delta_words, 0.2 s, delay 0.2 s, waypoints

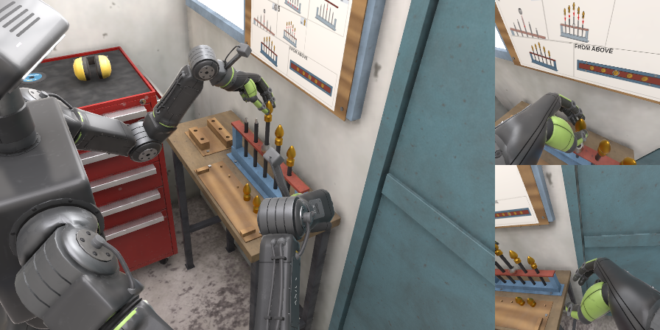R 113 578 610, -22 74 64, 95 0 32, 40, tips 15 19 124, 24 75 125, 6 74 125, -10 40 66, -22 39 60. L 60 539 950, 56 80 -22, -36 0 -93, 15, tips 18 -32 124, 25 -61 126, 6 -62 125, -10 -43 56, -22 -42 51. Base. Camera 818, 1 61 79, 100 -1 0

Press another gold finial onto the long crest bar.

R right 1 down 1 tipaway 0 open 1t500500500i500500500m500500500r500500500l500500500 L right 1 away 1 tipaway 0 close 13t502469486i496517493m499514493r500500500l501500500 B500500500
